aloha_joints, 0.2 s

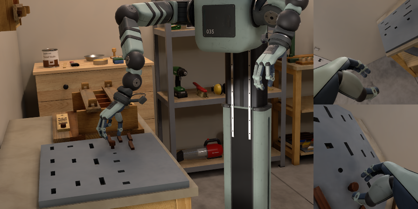R joints 95 13 42 79 47 24 4, 586 -176 72, 0 0 -100, 91 -42 0, 38, tips 13 14 104, 20 64 106, 5 65 105, -9 34 55. L joints 152 22 -25 119 -19 2 -40, 473 348 269, 0 0 -100, -98 19 0, 35, tips 13 -16 104, 20 -63 105, 5 -63 105, -8 -34 55. Torso joints 832. Base. Camera 1725 906 540, -77 -59 -23, -60 80 -5
[2.656, 0.386, -0.438, 2.079, -0.335, 0.028, -0.706, 0.43, 0.013, -0.016, 0.104, 0.020, -0.063, 0.105, 0.005, -0.063, 0.105, -0.008, -0.034, 0.055, 1.657, 0.232, 0.736, 1.382, 0.820, 0.425, 0.070, 0.47, 0.013, 0.014, 0.104, 0.020, 0.064, 0.106, 0.005, 0.065, 0.105, -0.009, 0.034, 0.055, 0.832, 0.000, 0.000, 0.000]

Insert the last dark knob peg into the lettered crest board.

[2.656, 0.386, -0.438, 2.079, -0.335, 0.028, -0.706, 0.43, 0.013, -0.016, 0.104, 0.020, -0.062, 0.105, 0.005, -0.063, 0.105, -0.008, -0.034, 0.055, 1.615, 0.214, 0.724, 1.334, 0.791, 0.427, 0.058, 0.36, 0.013, 0.019, 0.104, 0.019, 0.061, 0.105, 0.005, 0.063, 0.105, -0.009, 0.034, 0.055, 0.832, 0.000, 0.000, 0.000]
